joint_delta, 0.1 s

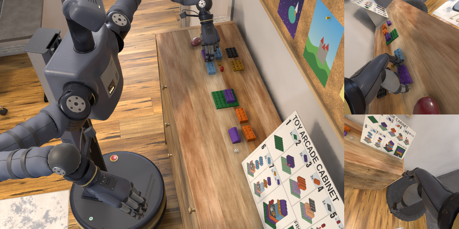R joints 59 119 -33 109 114 -75 2, 337 -509 277, 0 0 -100, 100 0 0, 96, tips 15 -12 123, 21 106 124, 4 106 125, -13 107 122, -28 104 102. L joints 58 92 -66 104 121 -61 -61, 419 405 23, 0 0 -100, -44 90 0, 61, tips 15 -10 124, 23 -85 125, 6 -86 125, -10 -41 65, -21 -39 59. Torso joints 706. Base. Camera 606 -930 1187, -17 62 -77, 97 22 -4

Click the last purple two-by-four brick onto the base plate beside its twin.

L500500500500500500500483t501484499i500510499m500509499r500500497l500500497 B500500500
